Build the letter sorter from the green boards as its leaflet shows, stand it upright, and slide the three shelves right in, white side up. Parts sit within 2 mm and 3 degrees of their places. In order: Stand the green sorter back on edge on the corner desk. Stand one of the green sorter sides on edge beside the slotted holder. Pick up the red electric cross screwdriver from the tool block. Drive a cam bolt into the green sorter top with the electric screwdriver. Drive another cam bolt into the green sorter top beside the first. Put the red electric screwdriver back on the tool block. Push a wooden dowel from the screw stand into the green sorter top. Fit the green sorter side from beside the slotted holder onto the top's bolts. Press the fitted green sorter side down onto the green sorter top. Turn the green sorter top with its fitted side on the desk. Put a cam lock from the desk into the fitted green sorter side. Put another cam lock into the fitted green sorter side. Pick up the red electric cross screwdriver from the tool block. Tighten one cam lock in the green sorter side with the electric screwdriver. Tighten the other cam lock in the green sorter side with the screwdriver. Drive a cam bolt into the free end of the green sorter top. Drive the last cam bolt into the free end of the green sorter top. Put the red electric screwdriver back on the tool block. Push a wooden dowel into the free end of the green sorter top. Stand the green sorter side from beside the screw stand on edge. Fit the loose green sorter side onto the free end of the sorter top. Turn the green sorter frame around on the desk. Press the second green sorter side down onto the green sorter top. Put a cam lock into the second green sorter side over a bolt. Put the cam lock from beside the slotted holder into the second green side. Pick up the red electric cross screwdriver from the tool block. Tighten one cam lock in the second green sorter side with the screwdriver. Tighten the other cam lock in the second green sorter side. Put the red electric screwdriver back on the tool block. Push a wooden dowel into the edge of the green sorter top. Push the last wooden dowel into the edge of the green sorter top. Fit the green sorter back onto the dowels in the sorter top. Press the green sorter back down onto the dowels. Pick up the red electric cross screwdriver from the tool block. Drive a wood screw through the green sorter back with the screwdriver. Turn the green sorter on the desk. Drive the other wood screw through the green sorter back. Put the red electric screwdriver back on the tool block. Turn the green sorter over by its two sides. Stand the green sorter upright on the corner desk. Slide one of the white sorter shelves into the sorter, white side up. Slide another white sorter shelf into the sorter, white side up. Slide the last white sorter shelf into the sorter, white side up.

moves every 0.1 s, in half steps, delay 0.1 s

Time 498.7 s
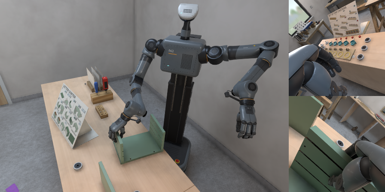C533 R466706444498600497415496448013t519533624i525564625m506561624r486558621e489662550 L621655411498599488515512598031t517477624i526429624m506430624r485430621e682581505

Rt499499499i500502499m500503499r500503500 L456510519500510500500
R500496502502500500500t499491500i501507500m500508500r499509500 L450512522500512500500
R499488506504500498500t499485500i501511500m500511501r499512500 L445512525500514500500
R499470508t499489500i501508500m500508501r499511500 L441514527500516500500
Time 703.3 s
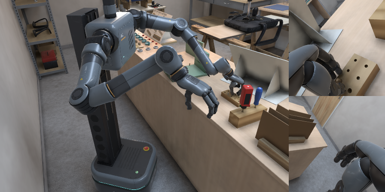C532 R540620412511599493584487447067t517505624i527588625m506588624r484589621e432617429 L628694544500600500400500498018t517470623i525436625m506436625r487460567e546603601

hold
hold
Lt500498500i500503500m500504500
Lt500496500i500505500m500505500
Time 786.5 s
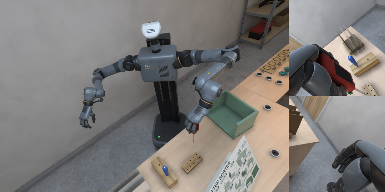C544 R365715419495599489459488410031t517523623i526570624m506570624r485571621e363697534 L529692381499600499580501561036t517478623i526428625m506424625r486434621e598653469

B500500517
B500500527
R504498500 L504498502 B500500535
B500500542
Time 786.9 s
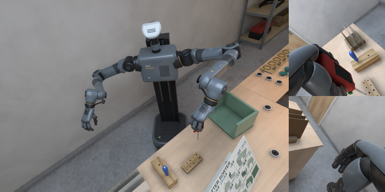C544 R372715412496599488464488407031t517523623i526570624m506570624r485571621e363697528 L538692383500600499576501565036t517478623i526428625m506424625r486434621e601653474

R502498500 B500500549
L502498502 B500500556
R502500500 B500500562
L502496502 B500500567
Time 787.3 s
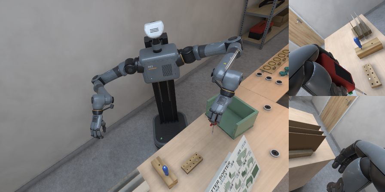C544 R394715395498599488479488403031t517523623i526570624m506570624r485571621e366696509 L562692393500600499565501576036t517478623i526428625m506424625r486434621e610653491

B500500572
B500500576
B500500580
B500500581
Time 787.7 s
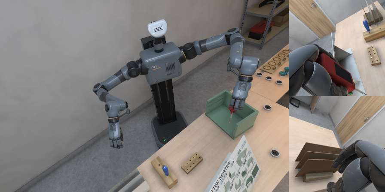C544 R433715375501599488504488401031t517523623i526570624m506570624r485571621e379696476 L597692415500600499543501590036t517478623i526428625m506424625r486434621e618653525

B500500582
Lt505456481m500520493 B500500582
B500500582
B500500579
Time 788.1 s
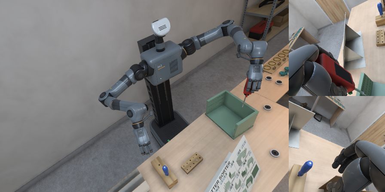C544 R476715366504599488529488405031t517523623i526570624m506570624r485571621e399696450 L625692445500600499520501598036t516478623i526428625m506424625r486434621e618653557

B500500576
B500500572
B500500567
B500500562
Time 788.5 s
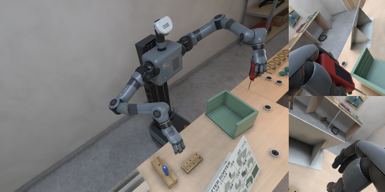C544 R515715367506599489549488414031t517523623i526570624m506570624r485571621e421696432 L642692477500600499498501600036t516478623i526428625m506424625r486434621e611653585

B500500556
B500500549
B500500541
R496500498 L498498498 B500500534
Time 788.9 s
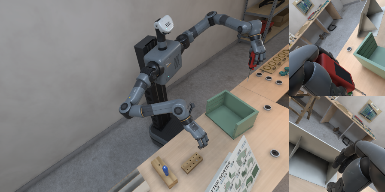C544 R541715373508599491562488422031t517523623i526570624m506570624r485571621e438696422 L650692502500600499482501598036t516478623i526428625m506424625r486434621e603653603

B500500526
L498496498 B500500517
R496500500 L496496496 B500500508
hold
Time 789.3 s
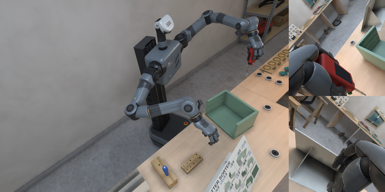C544 R550715376508599491566488426031t517523623i526570624m506570624r485571621e445697420 L652692510500600499477501597036t516478623i526428625m506424625r486434621e599653609

hold
hold
hold
R500498500
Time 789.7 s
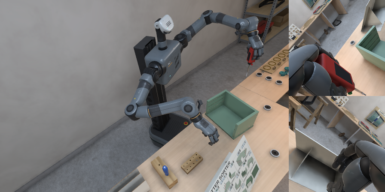C544 R550715375508599491566488426031t517523623i526570624m506570624r485571621e444697420 L651692510500600499477501597036t516478623i526428625m506424625r486434621e599653609

hold
hold
R500500502t500499500i500501500m500501500r500501500 L500500502502500498500
R506502512500496500500t500495500i500505500m500505500r500505500 L506514510506500490500
R516506526500490500500 L514532520512500480500
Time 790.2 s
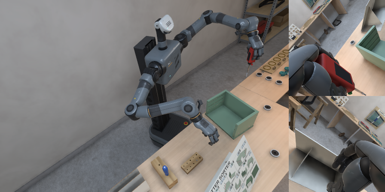C544 R550715375508599491566488426031t517523623i526570624m506570624r485571621e444697420 L652693510501600500477501597036t516478623i526428625m506424625r486434621e599653609

R526510546500484502500 L524556534520502468500
R537514560500480502500 L532576544528502458500
R545518570500476502500 L532588548534502452500
R549520578502472502500 L530590548536506450500
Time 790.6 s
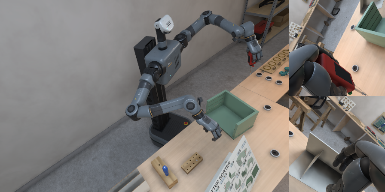C544 R557718387508599492575489435040t517519623i526575624m506575624r485575621e448698419 L659707519528594517476489597036t516478623i526428625m506424625r486434621e598656612

R549520580502470502500 L528586548538508450500
R551520580500470502500 L522586548538508448500
R551520580500470502500 L512580544538510448500
R551520582502470502500 L502576544538512450500e506534502
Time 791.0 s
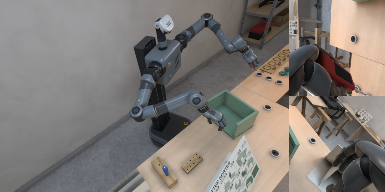C544 R568722404507600494588491454040t517518623i526575624m506575624r485575621e455700416 L666725530561569539474471592036t516478623i526428625m506423625r486434621e599663614

R551520582502472502500 L488566538534516448500e504534504
R551520580502472502500 L472558528530520446500e504540504
R551520580502470502500 L452548518522526448500
R549520580502470502500 L436542509516532448500
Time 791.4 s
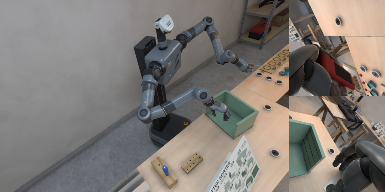C544 R579727422506600496596493474040t517518623i526575624m506575624r485575621e467705415 L663738537586530541472461587036t516478623i526428625m506423625r486434621e599671615

R549520582502472502500 L420540497510540452500
R549520580500472502500 L410544489504546456500
R551520580500470502500 L404554489504552464500
R551520580502470500500 L402560493506556472500e496530504
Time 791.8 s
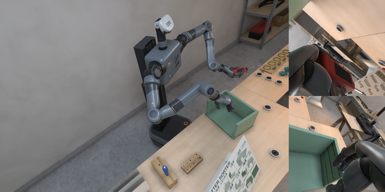C544 R590732440504600497600496496040t517518623i526575624m506575624r485575621e482710416 L645747535599495513487463592036t516478623i526428625m506423625r486434621e598681617

R551520582502472500500 L400556501512560480500e494512506
R551520580502472502500 L402546509518560486500e488494516
R551520582502470502500 L400536517522560492500e484476522
R549520582502472502500 L400526521526558496500t507457481e480462526
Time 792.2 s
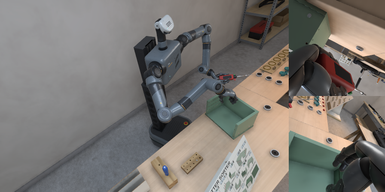C544 R600736456503600499599497516040t517518623i526575624m506575624r485575621e494712419 L626757534595483473517456588036t516478623i526428625m506423625r486434621e596682619

R549520580500472502500 L402512523526558498500e474450528
R549520578500472502500 L400504525526558500500e468444530
R543518570502476500500 L404500525524556500500e460446534
R534512558502480500500 L414496525520552500500
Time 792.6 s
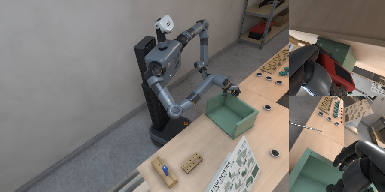C544 R612741476500600499592500539040t517518623i526575624m506575624r485576621e513713427 L599762538570493429554440559036t517478623i526428625m506424625r486434621e589670627

R524510540500484500500 L436496519516540500500
R516506526500490500500 L462496508510526500500
R508502512 L484496502506514500500
hold
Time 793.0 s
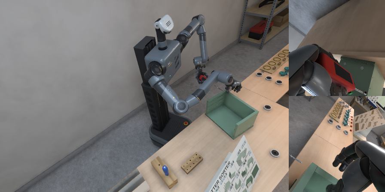C544 R617743483499600499588501548040t517518623i526575624m506575624r485576621e518713431 L586762541550501413567436538036t517478623i526428625m506424625r486434621e584665630

L502498498
L500498498
hold
R500500500
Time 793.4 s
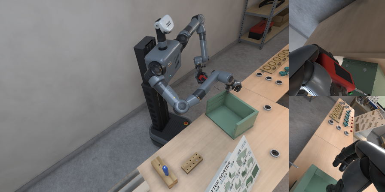C544 R617743484500600500588500548040t517518623i526575624m506575624r485576621e518713431 L585762541548502412568436535036t517478623i526428625m506424625r486434621e584664630

R500510500t500505500i500496500m500495500r500495500
R500528500502498498500
R502546498i500496500
R500558498t501509498i500496499
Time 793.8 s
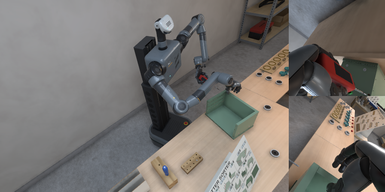C544 R617747484500600501587499549032t517522623i526572624m506571624r485571621e517714431 L585762541548502412568436536036t517478623i526428625m506424625r486434621e584664630

R498562500t500501500i500499500
R498564500t500506499i500497500m500498500
R500556502t501513497i499492499m500495499
R500546502t500497500i500500501m500500501
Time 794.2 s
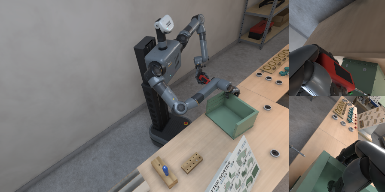C544 R618761484500600501587500549024t517528623i525569624m506569624r485571621e515719433 L585762541548502412568436536036t517478623i526428625m506424625r486434621e584664630

R498530500t500493502i500503501m500502501
R498512500t499489503
Rt499496501i500502500m500501500
Rt500499500
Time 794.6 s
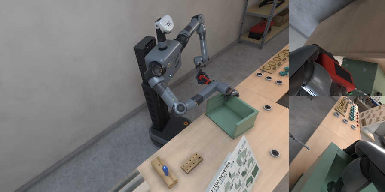C544 R618766484500600501587499549030t517523624i526570625m506570625r485571621e514721435 L585762541548502412568436536036t517478623i526428625m506424625r486434621e584664630

hold
R500500500
Rt500504500i500496500m500497500r500497500
Rt500506500i499494500m500494500r500495500
Rr500494500 Lt505457482
Rt500505500i499494500m500494500r500494500
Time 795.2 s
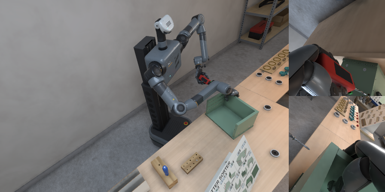C544 R618766484501600501587499549020t517528624i525565625m506565625r486566621e514721435 L585762541548502412568436536036t517478623i526428625m506424625r486434621e584664630

Rt500505500i499494500m500494500r501494500
Rt500505500i499494500m500494500r501494500
Rt500505500i500499499m500500499r500499500
R498502498t501509497i499493498m500496498r500497499
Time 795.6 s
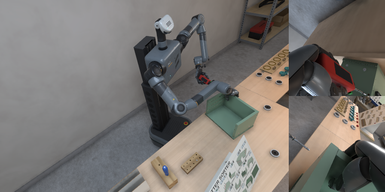C544 R618766484501600501587499549013t517531624i525561626m506561626r486561622e515721435 L586762541548502412568436536036t517478623i526428625m506424625r486434621e584664630

R496508498t503527488i499483493m500491495r500495498
R498514500t506541477i498473488m500485494r501492497
R498518500t507545473i498471486m500484493r501492497
R498520498
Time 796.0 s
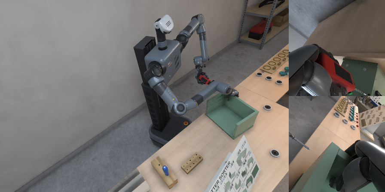C544 R618767484501600501587499549009t516534623i525560625m506560624r486560621e515722435 L585762541548502412568436536036t517478623i526428625m506424625r486434621e584664630

R498524498
R498526498
R498528498i498472486
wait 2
R498530498
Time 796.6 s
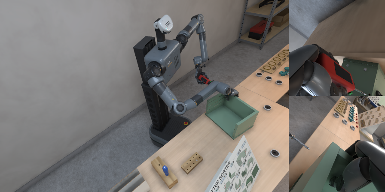C544 R618767484502600501587498549009t516534623i525560625m506560624r486560621e514722435 L585761541548502412568435536036t517478623i526428625m506424625r486434621e584664630

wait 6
R498528498
hold
R498530498
hold
hold
L510508492498500500500
L516514484
L518514480498498500500
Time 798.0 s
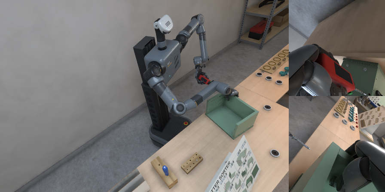C544 R618767484502600501587498549009t516534623i525560625m506560624r486560621e514722435 L585762541548501412567436536036t517478623i526428625m506424625r486434621e585665629

L516512482498498498500
L510508490
hold
hold
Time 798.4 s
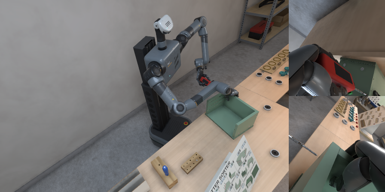C544 R618767484502600501587498549009t516534623i525559625m506560624r486560621e514722435 L588764538549499413566435537036t517478623i526428625m506424625r486434621e589669626

hold
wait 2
L508502498
L510504498
hold
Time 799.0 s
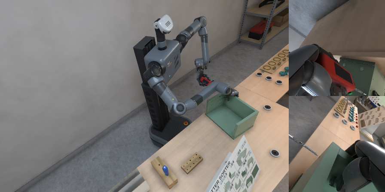C544 R618767484502600501587498549009t516534623i525560625m506560624r486560621e514722435 L588765538549499413566435537036t517478623i526428625m506424625r486434621e589669626

hold
L502500498500500502500t504457482i497532488m500521492
hold
L504500500
L502498502500502500500
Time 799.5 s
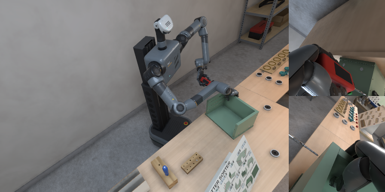C544 R618767484502600501587498549009t516534623i525560625m506560624r486560621e514722435 L588765538549499413567436538036t516478623i526428625m506423625r486434621e589669626

hold
L502500500500502500500
hold
hold
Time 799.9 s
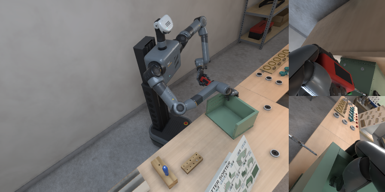C544 R618767484502600501587498549009t516534623i525560625m506560624r486560621e514722435 L588764538547499412567435537036t516478623i526428625m506423625r486434621e589668626

L508504500
L510506500
hold
Lt507457482
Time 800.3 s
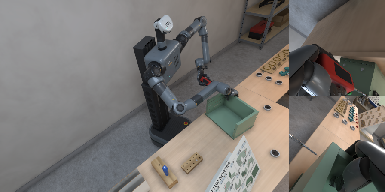C544 R618767484502600501587498549009t516534623i525559625m506560624r486560621e514722435 L589765538547499412567435537036t516478623i526428625m506423625r486434621e589668626

hold
hold
L504502498
hold
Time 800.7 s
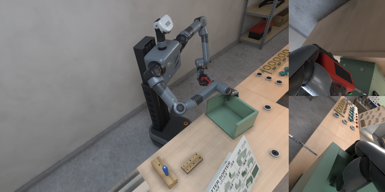C544 R618767484502600501587498549009t516534623i525560625m506560624r486560621e514722435 L589765538547499412567435537036t517478623i526428625m506424625r486434621e589668626

L504502496
L506502492
L508502490
L510502490
L510500490
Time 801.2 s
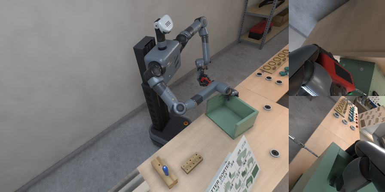C544 R618767484502600501587498549009t516534623i525560625m506560624r486560621e514722435 L589765537547499412567435537036t517478623i526428625m506424625r486434621e590669625

L504500498
hold
hold
hold
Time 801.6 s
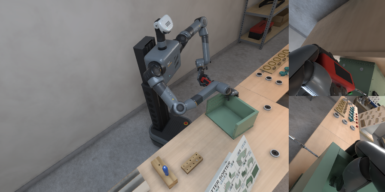C544 R618767484502600501587498549009t516534623i525560625m506560624r486560621e514722435 L589765537547499412567435537036t517478623i526428625m506424624r486434621e590669625

hold
hold
L504500500
L502500504
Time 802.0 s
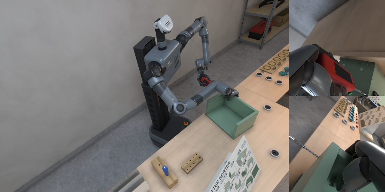C544 R618767484502600501587498549009t516534623i525560625m506560624r486560621e514722435 L589765537547499412567435537036t517478623i526428625m506424624r486434621e590669626

L500500504
L502498502
L504496498
L504498496
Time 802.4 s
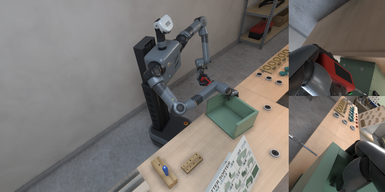C544 R618767484502600501587498549009t516534623i525560625m506560624r486560621e514722435 L589765538547499412567435537036t517478623i526428625m506424624r486434621e589668626

L506500494
L508500492
L508502490
L508502490
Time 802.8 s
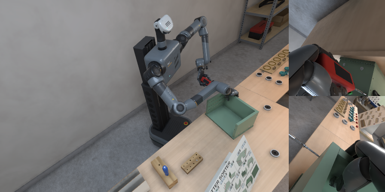C544 R618767484502600501587498549009t516534623i525560625m506560624r486560621e514722435 L589764537547499412567435537036t517478623i526428625m506424624r486434621e589668626

L508500490
L508500490
L508502490
L508502492
